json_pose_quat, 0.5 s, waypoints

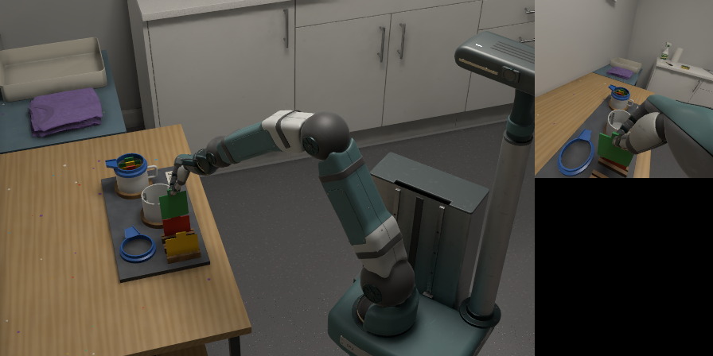R 23 -636 204, 38 -30 -87, -64 -77 -2, 0, tips 15 40 125, 16 54 126, 6 45 65. Base. Camera 1169 506 1496, -63 -46 -62, -58 81 -2
{"arm": {"position": [0.023, -0.636, 0.204], "rotation": [0.077, 0.910, -0.331, 0.238], "gripper": 0.000, "thumb": [0.015, 0.040, 0.125], "index": [0.016, 0.054, 0.126], "middle": [0.006, 0.045, 0.065]}, "base": [0.000, 0.000, 0.000]}

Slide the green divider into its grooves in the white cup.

{"arm": {"position": [-0.032, -0.736, 0.210], "rotation": [0.074, 0.912, -0.325, 0.239], "thumb": [0.016, 0.048, 0.122], "index": [0.017, 0.046, 0.123], "middle": [0.006, 0.045, 0.064]}}
